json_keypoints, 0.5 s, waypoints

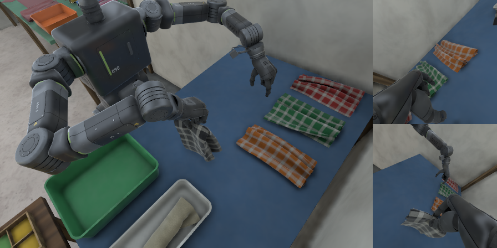R 481 -43 228, 0 0 -100, 9 100 0, 0, tips 14 39 126, 16 54 126, 7 45 64, -10 42 58, -22 41 52. L 519 343 101, 0 0 -100, -97 26 0, 47, tips 15 -4 124, 15 -89 125, 6 -43 74, -10 -40 66, -21 -39 60. Base. Camera 779 -311 740, -48 39 -79, 74 66 -12
{"right": {"points": [481.3, -43.2, 348.2, 479.9, -53.4, 228.2, 481.7, -33.4, 228.2], "thumb": [14.2, 38.7, 126.1], "index": [16.2, 53.9, 126.3], "middle": [6.5, 44.9, 64.2], "ring": [-9.8, 41.8, 57.7], "little": [-21.8, 40.9, 52.3]}, "left": {"points": [519.2, 343.0, 221.0, 486.5, 351.3, 101.1, 551.3, 334.1, 100.9], "thumb": [15.2, -4.2, 124.2], "index": [15.1, -89.4, 125.4], "middle": [6.2, -43.1, 73.9], "ring": [-10.2, -40.5, 66.2], "little": [-21.5, -38.9, 59.9]}, "base": [0.0, 0.0, 0.000]}

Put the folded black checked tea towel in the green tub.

{"right": {"points": [505.8, -203.5, 379.3, 498.8, -211.4, 259.3, 511.7, -196.1, 259.2], "thumb": [15.4, 52.5, 121.9], "index": [18.3, 40.1, 121.3], "middle": [6.5, 45.0, 64.1], "ring": [-9.8, 41.7, 57.7], "little": [-21.2, 40.4, 52.6]}, "left": {"points": [519.1, 342.6, 221.2, 486.3, 351.0, 101.3, 551.3, 333.7, 101.2], "thumb": [15.0, -4.7, 124.5], "index": [15.0, -90.2, 124.9], "middle": [6.2, -43.1, 74.0], "ring": [-10.2, -40.5, 66.3], "little": [-21.2, -38.9, 60.0]}, "base": [0.1, 0.0, 0.000]}
